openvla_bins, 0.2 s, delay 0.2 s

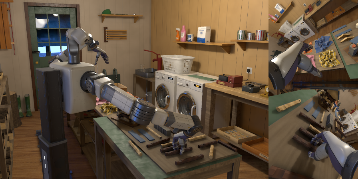R 253 347 1377, 0 97 23, -40 -21 89, 29, tips 15 25 124, 24 68 125, 6 69 125, -10 40 66, -22 39 60. L -268 -219 2004, 0 97 23, -77 15 -62, 96, tips 15 12 123, 21 -106 124, 4 -106 125, -13 -107 122, -28 -104 102. Base. Camera 685, 0 -97 -23

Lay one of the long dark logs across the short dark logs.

128 128 128 128 128 128 53 128 130 128 128 126 128 128 126 128 128 128 128 128 128 128 128 128 128 128 128 128 255 128 128 128 128 128 128 128 128 128 128 128 128 128 128 128 128 128 128
